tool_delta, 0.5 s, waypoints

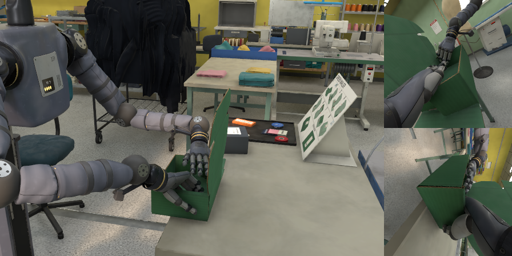R 15 558 902, 68 72 -15, 22 0 97, 9, tips 12 33 124, 21 57 124, 4 57 125, -13 57 122, -27 57 109. L 15 581 1112, -9 88 -46, -9 45 89, 27, tips 51 -105 73, 26 -141 100, 4 -153 102, -18 -145 98, -40 -122 86. Base. Camera 591, 1 34 94, 100 -2 0

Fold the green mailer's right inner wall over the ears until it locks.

R513499514500498500503t500499500i500502500m500502500r500502500l500502500 L501508516503502500500t500501502i500497496m500500501r500500500l500500500 B500500501
